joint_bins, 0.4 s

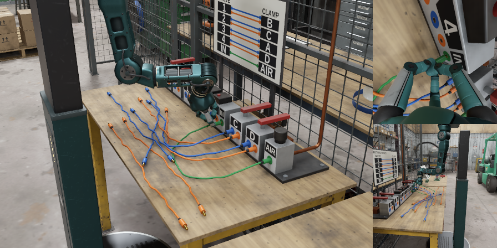R joints 25 0 92 31 -107 23, 410 -51 883, 44 8 -89, 59 -78 22, 4, tips 0 -8 153, -10 -6 134, -10 6 152. Torso joints 837. Base. Camera -299 -1374 1605, 37 82 -44, 91 -42 -2

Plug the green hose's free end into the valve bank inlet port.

122 140 116 129 131 133 0 128 128 128 128 128 128 128 128 128 128 128 128 128
